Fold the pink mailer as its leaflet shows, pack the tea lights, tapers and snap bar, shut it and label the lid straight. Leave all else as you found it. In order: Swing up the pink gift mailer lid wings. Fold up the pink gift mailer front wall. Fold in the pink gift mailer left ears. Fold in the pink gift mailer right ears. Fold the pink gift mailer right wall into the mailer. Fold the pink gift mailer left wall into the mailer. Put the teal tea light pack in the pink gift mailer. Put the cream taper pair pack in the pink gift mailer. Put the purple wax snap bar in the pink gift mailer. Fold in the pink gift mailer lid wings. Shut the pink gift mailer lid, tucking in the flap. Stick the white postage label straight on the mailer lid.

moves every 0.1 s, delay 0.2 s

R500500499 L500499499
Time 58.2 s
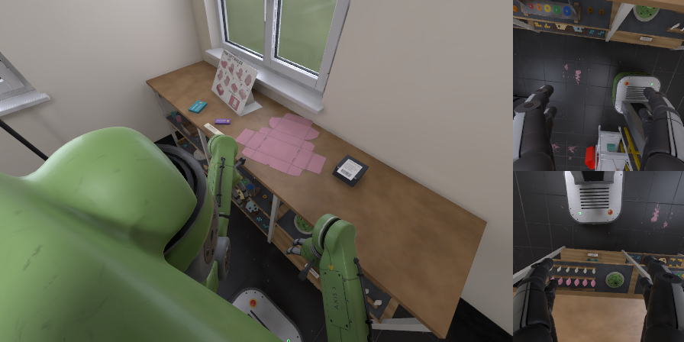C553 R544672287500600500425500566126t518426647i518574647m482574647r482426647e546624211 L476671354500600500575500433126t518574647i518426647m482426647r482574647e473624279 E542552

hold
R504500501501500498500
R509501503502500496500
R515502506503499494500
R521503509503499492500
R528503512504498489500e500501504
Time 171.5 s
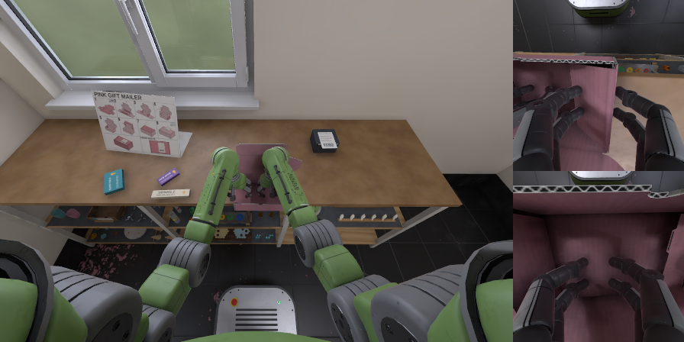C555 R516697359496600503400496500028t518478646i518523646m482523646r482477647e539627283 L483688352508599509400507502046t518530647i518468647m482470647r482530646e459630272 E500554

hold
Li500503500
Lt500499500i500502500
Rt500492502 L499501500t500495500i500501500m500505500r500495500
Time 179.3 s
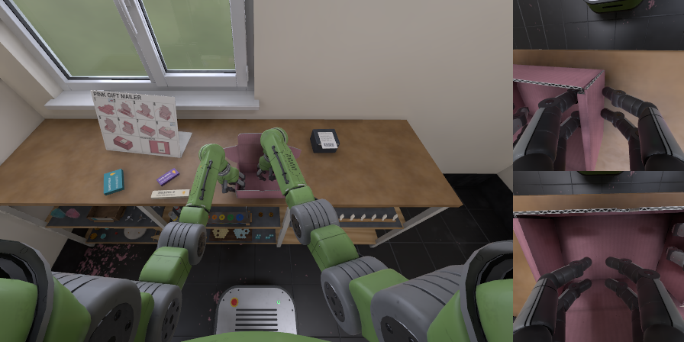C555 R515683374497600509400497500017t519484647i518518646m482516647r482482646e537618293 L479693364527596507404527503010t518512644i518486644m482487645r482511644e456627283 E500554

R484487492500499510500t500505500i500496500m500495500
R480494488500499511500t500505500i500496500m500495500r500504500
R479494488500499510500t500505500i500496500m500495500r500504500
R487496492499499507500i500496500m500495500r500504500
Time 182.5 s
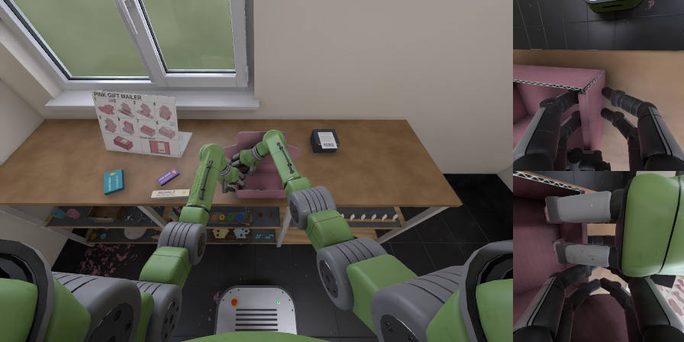C555 R477680379434575506425434495000t519496645i518508647m482508648r482497644e536616302 L479693364527596507404527503009t518512645i518487645m482488645r482511645e456628283 E500554

R506521497i500462475m500460473
R505521497r500523484 Lm500503499
hold
R504519496i500459474m500457472
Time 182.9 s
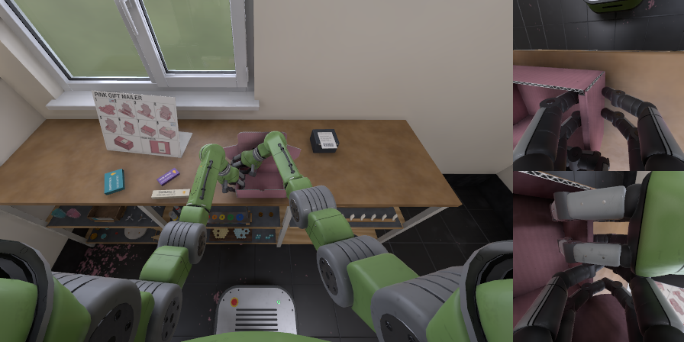C555 R478681380434575507425434495000t519503642i518511647m482510648r482503641e537616304 L479693365527596507404527503009t518512645i518486645m482487645r482511645e456628285 E500554

R504519496498499499500
hold
hold
Rt499515491 Lt500501501i500500499m500502500r500500499
Lt500505501i500496500m500497500r500505500
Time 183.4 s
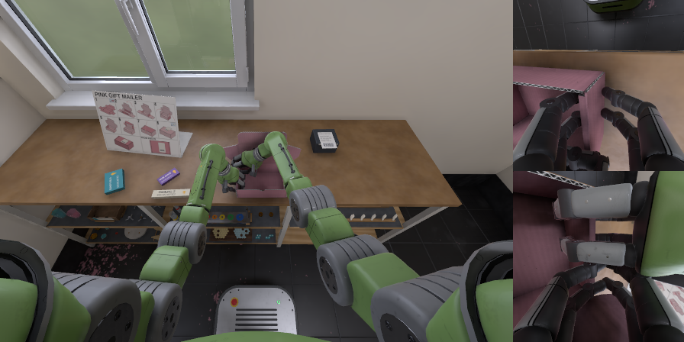C555 R478682380434575507425434494000t519505641i518512648m482512649r482504641e537616304 L480693365527596507404527503009t518511645i518486645m482487645r482511645e456628285 E500554

Lt500510502i500492502m500492501r500510502
Lt500510501i500492502m500490501r500511502
hold
hold
hold
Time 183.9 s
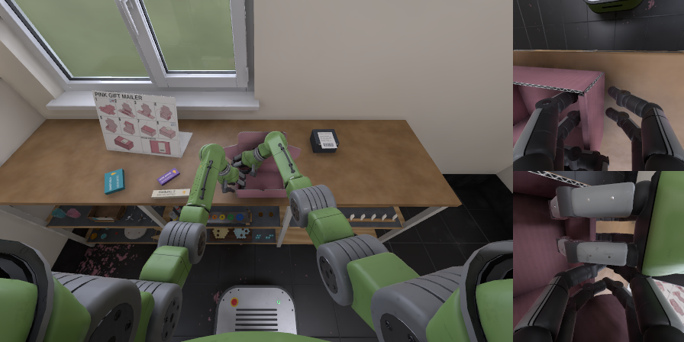C555 R479682380434575507425434494000t519505642i518512648m482512649r482504641e537616304 L479693365527596507404527503027t518522646i518479646m482479646r482521646e456628285 E500554

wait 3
R504520496
R505523496
R505524496
R505524496r500520485
R503519496t499512492i500459475m500457472r500518487
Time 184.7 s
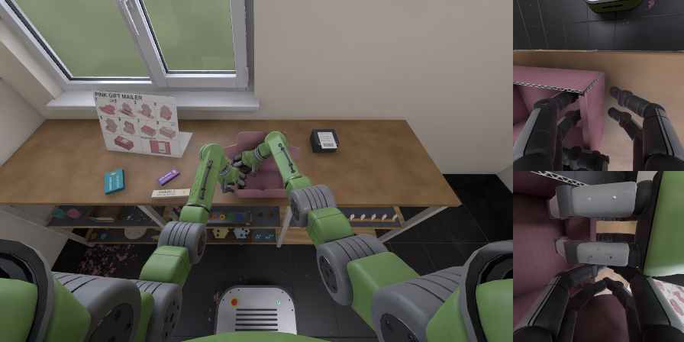C555 R479682381434575507425434494000t519506641i518513648m482513649r482505641e537616305 L479693365527596507404527503029t518523646i518478647m482477647r482523647e456628285 E500554

R500511496t499510493i500460476m500458473r500516489
R497502496m500458474
R495495496t499512492i500460475m500457472r500518487
R497485496t500515489i500459473m500456470r500521484
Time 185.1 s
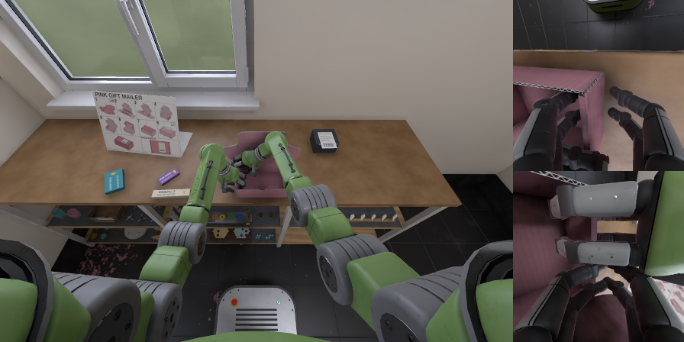C555 R479682380434575507425434494000t519506642i518513648m482513650r482505640e537616304 L480693365527596507404527503029t518523646i518478647m482477647r482523647e456627285 E500554

R502474496m500458471
R504473497r500524483
R503486497
hold
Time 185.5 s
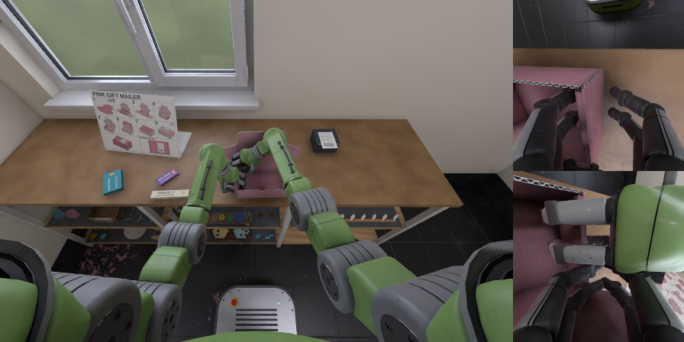C555 R478676377435576506424435495000t519502643i518510648m482509649r482501642e537616299 L479693363527596506404527503029t518523646i518478647m482477647r482523647e456627282 E500554

R501500500
hold
Rt499515490i500464477m500463475r500521486
Rt499508495i500473485m500471483r500512492
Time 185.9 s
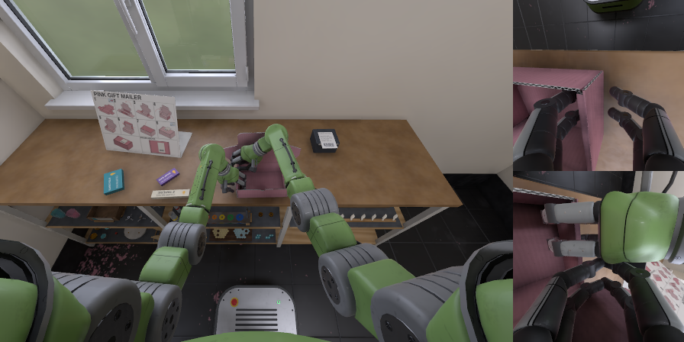C555 R479672378434575505425435495000t519502643i518510648m482509649r482501642e537615300 L479693364527596507404527503029t518523646i518478647m482477647r482523647e456627283 E500554

R501499497t500501498i500483492m500481490r500503498
Rt500495501i500493497m500491496r500494502
Ri500494497m500492496
Ri500495498m500493497
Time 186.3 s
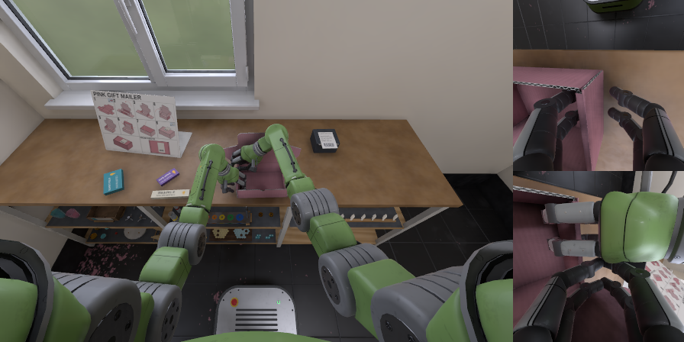C555 R479673377434575505424435495000t519500643i518510648m482509649r482500642e537615299 L479693364527596507404527503029t518523646i518478647m482477647r482523647e456627282 E500554

Rm500495497
R503499498500500499500 L501496499500500501500
R519497494501500495500 L503480499500498507500
R536495490502501491500 L505462499500496514500
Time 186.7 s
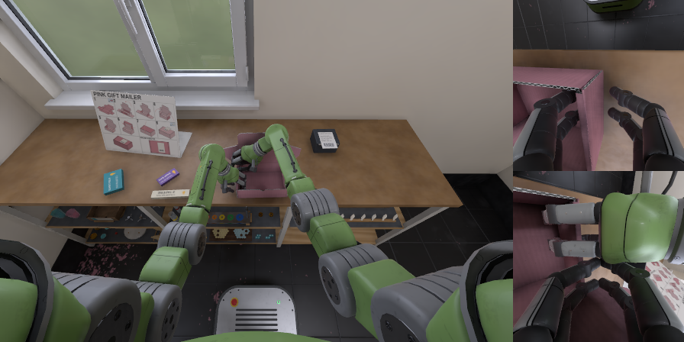C555 R479673377434575505425435495000t519496644i518509647m482506647r482493645e537615299 L479693364527596507404527503029t518523646i518478647m482477647r482523647e456627282 E500554

R546495487503501488500 L505452499500497513500
R548496486503500487500 L503453499500499509500
R547498486502500486500 L500468501
R548502484501500486500t500509496i500476489m500484491r500514493 Lm500502500
